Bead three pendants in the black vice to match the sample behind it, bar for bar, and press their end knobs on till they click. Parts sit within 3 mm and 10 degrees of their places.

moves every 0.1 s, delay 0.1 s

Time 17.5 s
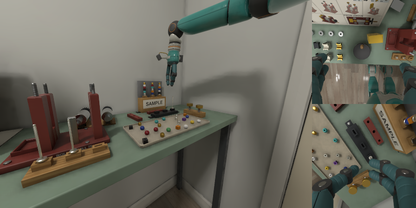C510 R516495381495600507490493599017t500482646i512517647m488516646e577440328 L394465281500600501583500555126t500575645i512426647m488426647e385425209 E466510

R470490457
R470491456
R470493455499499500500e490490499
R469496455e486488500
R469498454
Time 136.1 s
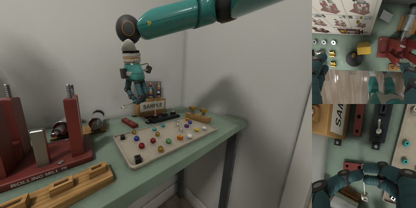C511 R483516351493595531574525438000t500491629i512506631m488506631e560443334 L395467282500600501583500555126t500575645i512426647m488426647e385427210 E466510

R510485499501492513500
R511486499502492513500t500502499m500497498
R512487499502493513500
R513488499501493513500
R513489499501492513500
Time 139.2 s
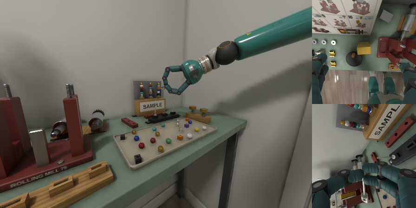C511 R509504360416547529551585511000t500491629i512506630m488506631e617455300 L395467282500600501584500555126t500575645i512426647m488426647e385426210 E466510

R502506510518499495500e496491503
R501505508517499496500e496491503
R501504507516499496500
R501504507516499495500
R501503507517500495500e498498503
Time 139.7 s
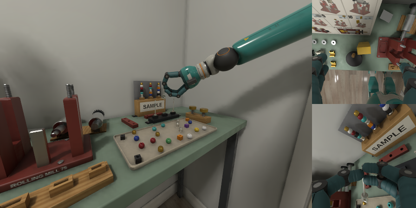C511 R510507364420542542558572538000t500491629i512506630m488506631e614451302 L395467282500600501584500555126t500575645i512426647m488426647e385426210 E466510

R502504506519500495500e500505502
R503504507522499494500
R503504507524498494500
R503503507526499493500e498507505
R502502505528499493500
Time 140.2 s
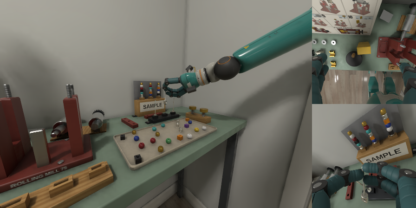C511 R512509369423530556564543564000t500491629i512506630m488506631e614454304 L395467282500600501584500555126t500575645i512426647m488426647e385426210 E466510

R502501503527499494500
R503501502523499495500
R503499501519499495500
R503498499516500496500
R503498498512500497500
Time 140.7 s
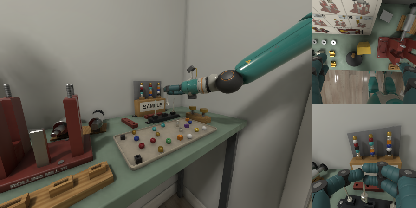C511 R513508370424512564565507576000t500491629i512506630m488506631e611454308 L395467282500600501583500555126t500575645i512426647m488426647e385426210 E466510

R502499498507500498500
R501499499503500500500
R500500500501500500500
hold
hold
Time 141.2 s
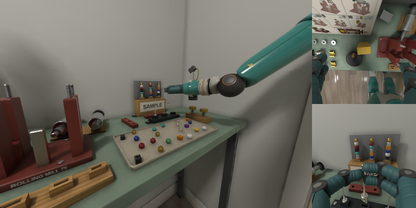C511 R514508369424509565565500576000t500491629i512506630m488506631e611454308 L395467282500600501583500555126t500575645i512426647m488426647e385426210 E466510

hold
R498504502501499501500
R495508503502498503500
R495510503502498503500
R496510502503497503500
R498511502503497503500
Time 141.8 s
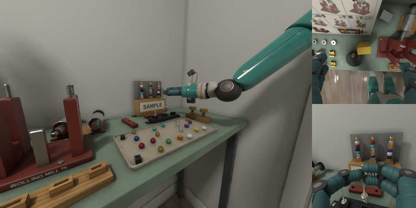C511 R512511370422504562562500578000t500491629i512506630m488506631e606455314 L394467282500600501583500555126t500575645i512426647m488426647e385426210 E466510

R498511501502498503500
R498512501501498502500
R498512501501499501500e494508508
R499507500e497506504
R501503500
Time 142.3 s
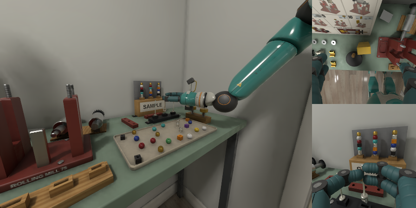C511 R511517370420500560560500580000t500491629i512506630m488506631e601458319 L395467282500600501584500555126t500575645i512426647m488426647e385427210 E466510

hold
hold
R500500500500499500500
R500502500500497500500
R500504500500495500500
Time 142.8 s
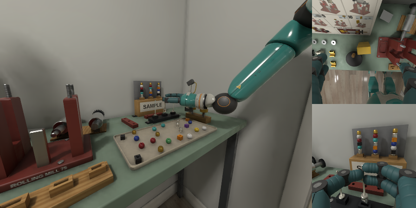C511 R511517371419499558558500581000t500491629i512506630m488506631e601458319 L395467282500600501584500555126t500575645i512426647m488426647e385426210 E466510

R500506500500495500500
R500505500500497500500i500499500m500497497
R500503500
R500502500
R500502500
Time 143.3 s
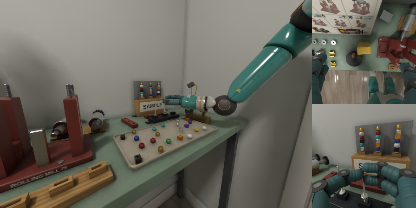C511 R511519370416499554554500584000t500491629i512506631m488506630e600459320 L395467282500600501583500555126t500575645i512426647m488426647e385426210 E466510

R500502500
R500502500
R500503500500503500500
R500503500500508500500
R499503499500510500500
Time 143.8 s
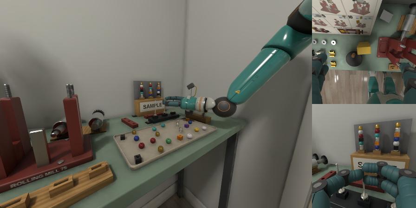C511 R511521371420499560560500580000t500491629i512506631m488506630e599460322 L395467282500600501583500555126t500575645i512426647m488426647e385426210 E466510

R499503499500510500500
R500502500500507500500
hold
R500500500
hold
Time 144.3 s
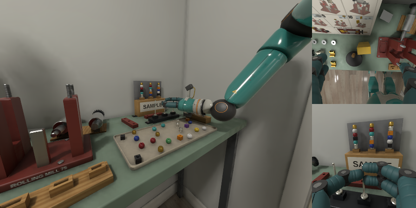C511 R511522371425499567567500575000t500491629i512506631m488506630e597461323 L395467282500600501584500555126t500575645i512426647m488426647e385426210 E466510

hold
Rm500498499
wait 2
Rt500502499
Rt500501500m500499500
Rt500499500i500501500m500501500
Rt500497500i500503500m500503500
Rt500496500i500504500m500504500
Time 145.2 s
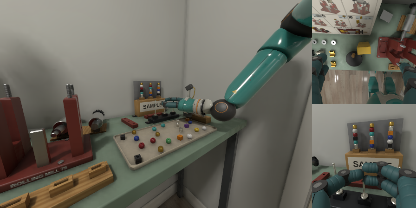C511 R511522371425499567567500575000t500490630i512506631m488506630e597461323 L395467282500600501583500555126t500575645i512426647m488426647e385426210 E466510

Rt500494500i500508500m500508500
Rt500496500i500507500
Rm500505501
hold
hold
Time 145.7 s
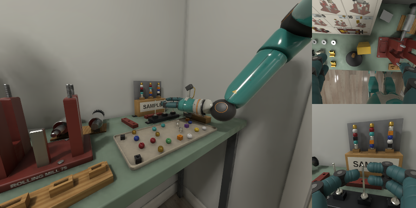C511 R511522371425499567567500575013t500484630i512515631m488514631e597461323 L395467282500600501583500555126t500575645i512426647m488426647e385426210 E466510

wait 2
R501500499
R502497498
R504493496
R505486495
R506480495499500499500
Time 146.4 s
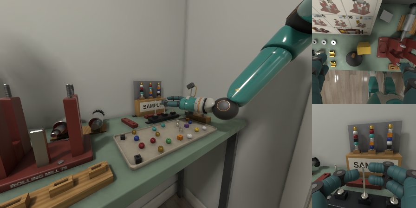C511 R512519369425499567567500575013t500484630i512515631m488514631e600459320 L395467282500600501584500555126t500575645i512426647m488426647e385426210 E466510

R504474497495500494500
R503471499491500490500
R502472498491500491500
R501475498492500492500
R501478499493500492500
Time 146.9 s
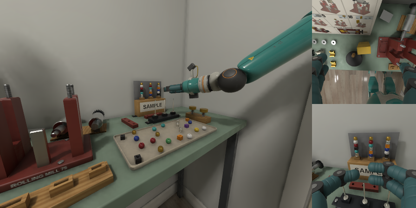C511 R514503368427520566567500574013t500484630i512515631m488514631e614452304 L394467282500600501583500555126t500575645i512426647m488426647e385426210 E466510

R501481499493499492500
R501483499493499492500
R501485498494500494500
R501492499497500497500
R500498500
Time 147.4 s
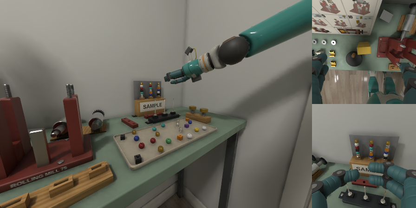C511 R514497367429534562566501575013t500484630i512515631m488514631e616447297 L394467282500600501583500555126t500575645i512426647m488426647e385426210 E466510

hold
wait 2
Rt500492508i500508507m500508507
Rt500474516i500527516m500527516
Rt500456517i500544517m500544517
Rt500451509i500550509m500550509
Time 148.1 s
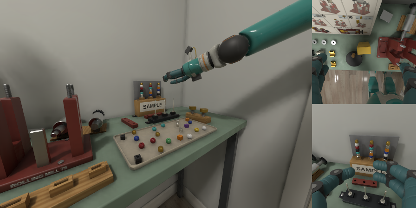C511 R514497367429533563566501575059t500462645i512538646m488538646e616447297 L395467282500600501584500555126t500575645i512426647m488426647e385426210 E466510

Rt500467502i500535501m500535501
Rt500481497i500519497m500519497
hold
hold
R500500500484508514500t500504499i500496499m500496499e499498500
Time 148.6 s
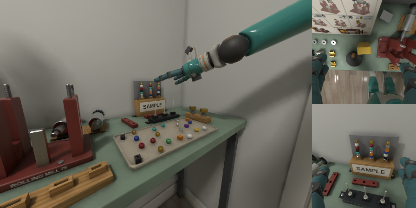C511 R514497367429533563566501575126t500426646i512574647m488573647e616447297 L395467282500600501583500555126t500575645i512426647m488426647e385426210 E466510

R500500500468515528500t500512500i500488500m500488500
R500500500462518533500m500488500
R500499500462518534500t500510500i500489500m500489500
R500500500462519534500t500507500i500489500m500489500
R500500500462519534500i500489500m500489500e505512499
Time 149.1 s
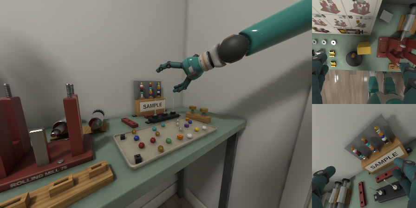C511 R514496367430534563559577525100t500441646i512558647m488557647e617449297 L395467282500600501583500555126t500575645i512426647m488426647e385426210 E466510

R500501500462518534500t500505500i500489500m500489500
R500500500462518534500t500506500i500489500m500489500
R500501500462518533500t500507500i500489500m500488500
R500500500462518534500t500508500i500489500m500488500e504513498
R500500500461518534500t500509500i500489500m500488500
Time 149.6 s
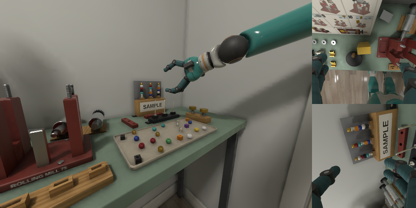C511 R514497367430533563490582444072t500451646i512540647m488539647e619456296 L394467282500600501583500555126t500575645i512426647m488426647e385426210 E466510

R500500500462518534500t500509500i500488500m500488500
R500501500462518534500t500509500i500488500m500488500e503516498
R500500500462518533500t500508500i500487500m500488500
R500500500462518533500t500511499i500487499m500487499e501507499
R500500500462518534500t500512499i500487499m500488499e500502500
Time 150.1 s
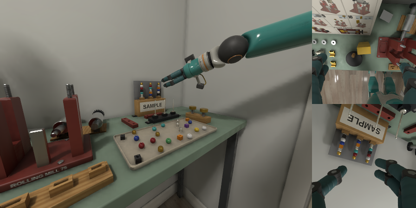C511 R514496367430534563438514423044t500463646i512524647m488523647e620462295 L395467282500600501583500555126t500575645i512426647m488426647e385426210 E466510

R500500499462518534500t500513500i500494500m500495500
R500500500461518534500t500512500i500495500m500496500e500500500
R500501500461518534500t500512500i500497500m500497500e499496501
R499501500461518533500t500504499i500496499m500496499e498499502
R499499500462518534500t500514494i500487495m500487495e500501500
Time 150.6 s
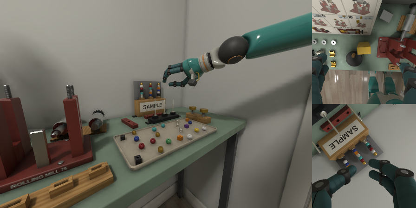C510 R512496367429534562438428469018t500480646i512515646m488515646e618461296 L392466281500600501583500555126t500575645i512426647m488426647e383425209 E466510

R501499500464518531500t500503500i500499500m500499500e501498499
R501499499472514515500t500514495i500492497m500492497
R500499497481509498500t500497503i500506503m500506503
R500502493485506490500t500504499i500498500m500498500
R501503491485506489500t500494503i500506502m500506502
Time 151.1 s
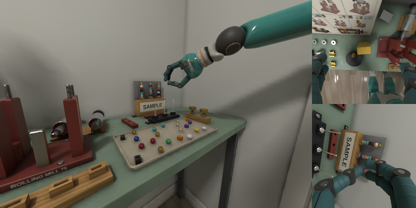C510 R512496366437550560453414521006t500488644i512511646m488511645e616455298 L392466281500600501583500555126t500575645i512426647m488426647e383425210 E466510

R501504490485506489500t500497502m500504501
R502506489485506490500
R502508487485505490500
R502508485485505489500
R502510484485506489500
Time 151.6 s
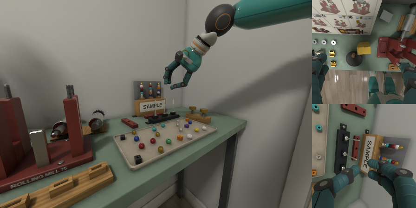C511 R516502358458578546441438552013t500484646i512514646m488514646e613452305 L395467282500600501583500555126t500575645i512426647m488426647e385426210 E466510

R503511484485506489500
R503513484486505490500
R504515482486506490500
R504516481485506489500
R504517480485506489500
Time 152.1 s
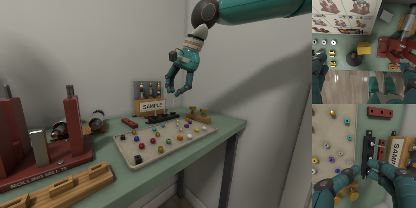C511 R519510347480595525438467572013t500484646i512514646m488514646e605449313 L395467282500600501583500555126t500575645i512426647m488426647e385426210 E466510

R504519479485505490500
R505521478485505490500
R505523477485506489500
R504524478487506490500
R502527486492503494500
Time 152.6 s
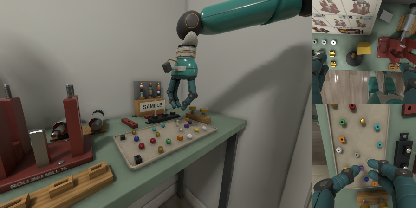C510 R519520336498600503442497582013t500484646i512514646m488514646e593447321 L392466281500600501583500555126t500575645i512426647m488426647e383425210 E466510

R501528495
R501524500
R500517500500500500500
R500509500
R500504500
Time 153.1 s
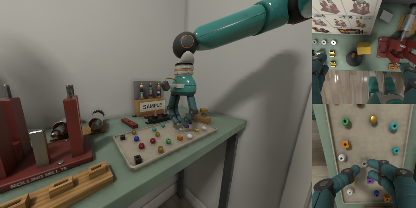C511 R522532334500600500443500582013t500484646i512514646m488514646e593450324 L394467282500600501584500555126t500575645i512426647m488426647e385426210 E466510

hold
hold
hold
R501505500e499497500
R502509499
R501511500
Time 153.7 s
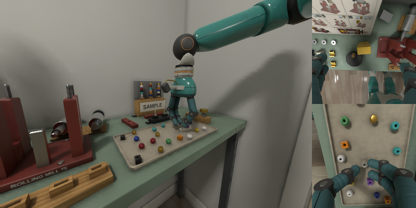C510 R520533335500600500443500582013t500484646i512514646m488514646e590449324 L392466281500600501583500555126t500575645i512426647m488426647e383425209 E466510

R501511500
R500508500
R500505500
hold
hold
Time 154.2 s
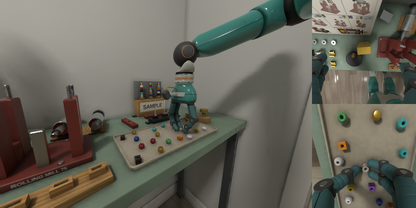C510 R520536334500600500443500582013t500485645i512514646m488514646e589450325 L392466281500600501583500555126t500575645i512426647m488426647e383425209 E466510

Rt500499500
hold
Rt500504500i500497500m500497500
Ri500496500m500496500
hold
Rt500505500i500496500m500496500
Rt500505500i500496500m500496500
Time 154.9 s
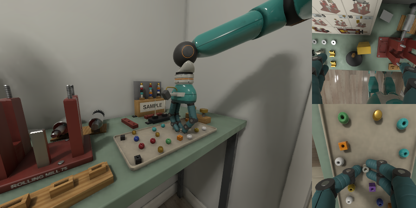C510 R520536334500600499443501582006t500488646i512511646m488511646e589450325 L392466281500600501583500555126t500575645i512426647m488426647e383425210 E466510

Rt500505500i500496500m500496500
Rt500501499i500499500m500499500
Rt500504498i500498499m500498499
Rt500506497i500497498m500497498
hold
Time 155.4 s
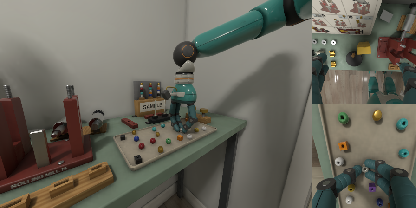C510 R520536334500600499443501582003t500489645i512509646m488508646e589450325 L392466281500600501583500555126t500575645i512426647m488426647e383425210 E466510

Rt500506498i500497499
Ri500496499
hold
hold
R500499501
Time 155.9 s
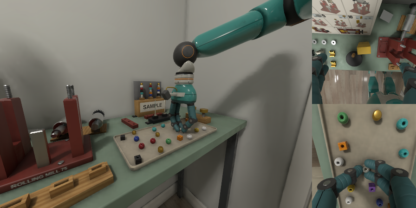C510 R520537334500600500443500582001t500490645i512509646m488507646e589450325 L392466281500600501583500555126t500575645i512426647m488426647e383425210 E466510

R499495501
R497483503
R495471507
R489463515
R483461522
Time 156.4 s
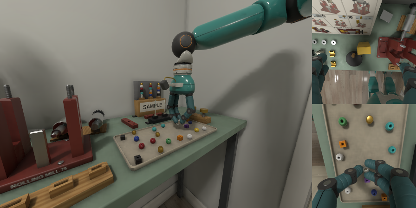C510 R517523339500600500443500582001t500490645i512509647m488507646e589447324 L393466281500600501583500555126t500575645i512426647m488426647e383425209 E466510

R478465529i500495498m500499500
R474472534e474490511
R472479537e467491513
R470484539e464494513
R473492536
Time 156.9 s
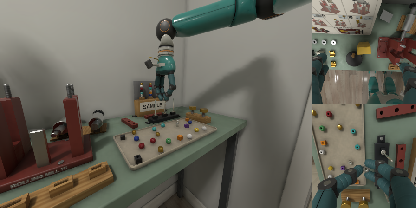C511 R506512356500600499443501582001t500491645i512509647m488508646e576444330 L395467282500600501584500555126t500575645i512426647m488426647e385426210 E466510

R478498529
R488500516
R497501506
hold
hold
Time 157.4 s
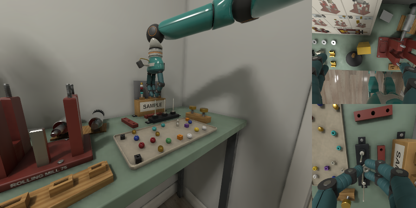C511 R500511364500600500443500582001t500491645i512509647m488508646e568445333 L395467282500600501584500555126t500575645i512426647m488426647e385426210 E466510

R501504494501501501500
R501508490
R501509493i500494497
R500507497
R500505500
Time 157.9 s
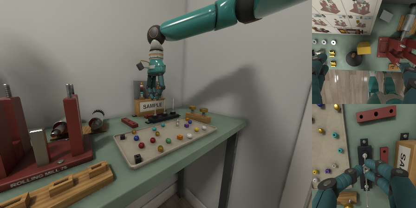C511 R500514362499600501444499583001t500490645i512509646m488508646e570446333 L394467282500600501583500555126t500575645i512426647m488426647e385426210 E466510

Rt500503499i500495498
Rt500502499i500496498m500499500
hold
hold
R500514500
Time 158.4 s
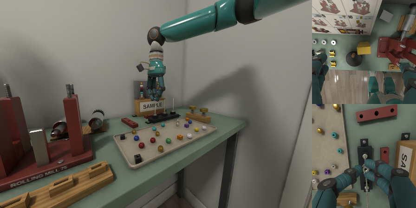C511 R500515362499600501444499583002t500490645i512509646m488508646e570446333 L394467282500600501583500555126t500575645i512426647m488426647e385426210 E466510

R500529500
R500533500
R500527500e495506503
R500519500
R499510500
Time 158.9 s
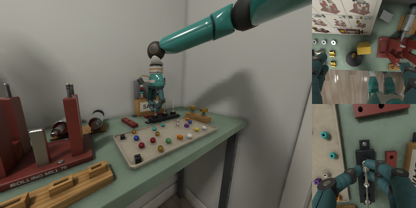C511 R500529362499600500444499583002t500490645i512509646m488508646e568450335 L394467282500600501583500555126t500575645i512426647m488426647e385426210 E466510

R500505500
hold
R500500500
hold
Rt500502499i500497499
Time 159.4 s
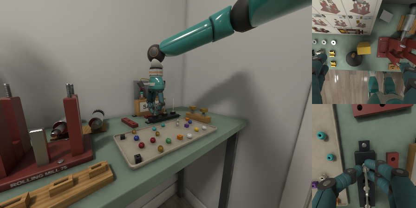C511 R500530362499600500444499583002t500490645i512509646m488508646e568450335 L394467282500600501583500555126t500575645i512426647m488426647e385426210 E466510

Rt500501500i500499500
Rt500499500i500501500m500501500
Rt500498500i500502500m500503500
Rt500496500i500503500m500504500
Rt500495500i500505500m500505500
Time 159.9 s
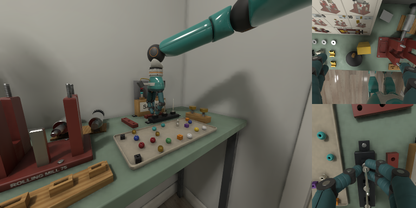C511 R500530362499600500444499583006t500487645i512511646m488509646e568450335 L395467282500600501583500555126t500575645i512426647m488426647e385426210 E466510

Rt500494500i500508500m500509500
Ri500506500
Rt500497500
hold
hold
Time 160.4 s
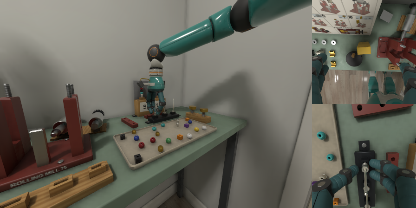C511 R500530362499600500444499583020t500481645i512518646m488518646e568450335 L395467282500600501583500555126t500575645i512426647m488426647e385426210 E466510

hold
R500498500
R500486500
R500472500
R500460500
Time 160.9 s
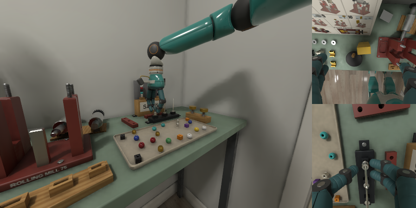C511 R500524362499600500444499583020t500481645i512518646m488518646e569448334 L395467282500600501584500555126t500575645i512426647m488426647e385426210 E466510

R500456497
R499471480
R499492464e507491495
R499510458
R498521459
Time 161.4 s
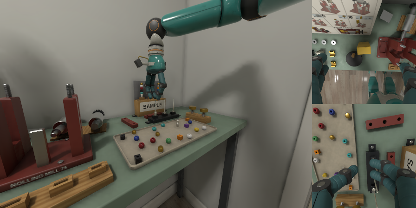C511 R500514349499600501444499583020t500481645i512518646m488518646e573444331 L395467282500600501584500555126t500575645i512426647m488426647e385426210 E466510

R499531466
R499536474
R499535483
R499529492e493507504
R499517497
